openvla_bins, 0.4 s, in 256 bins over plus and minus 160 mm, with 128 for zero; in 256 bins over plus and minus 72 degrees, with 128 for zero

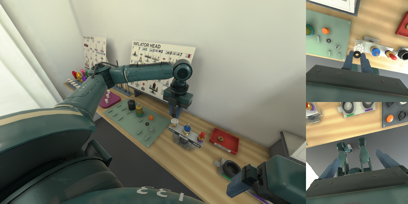R 209 201 178, 0 80 60, 79 37 -49, 110. L 100 57 476, 0 80 60, 79 37 -49, 23. Base. Camera 483, 0 -80 -60

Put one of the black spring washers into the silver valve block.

128 128 128 128 128 128 255 167 143 105 128 128 128 0 128 128 128
